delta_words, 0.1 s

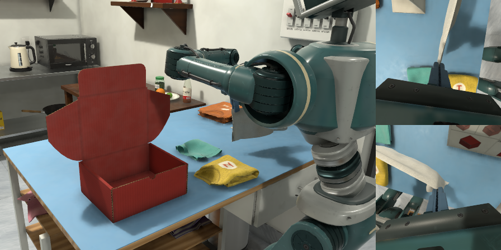R 416 382 1387, -15 98 -11, 40 16 90, 2. L 197 382 1287, 22 96 17, 48 4 -87, 2. Base. Camera 570, 1 33 94, 100 -3 0

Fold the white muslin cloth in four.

R left 2 tipaway 0 close 2 L right 1 away 1 tipaway 0 close 2 B500500500
